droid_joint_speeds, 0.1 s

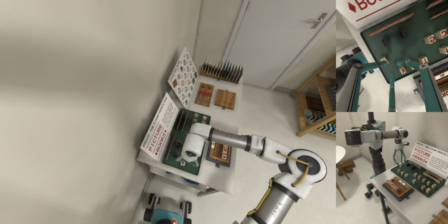R joints 123 34 -109 119 -79 77 -37, 431 -54 68, 7 -1 -100, 46 -89 4, 33, tips 0 -23 200, 19 12 200, -20 12 199. Torso joints 227. Camera 187 8 936, 53 11 -84, 20 -98 0

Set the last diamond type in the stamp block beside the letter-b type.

[-0.04, -0.09, -0.09, 0.03, -0.09, -0.12, 0.11, 0.81, 0.000, 0.000, 0.000, 0.000, 0.000, 0.000, 0.000, 0.000, 0.000, 0.003]
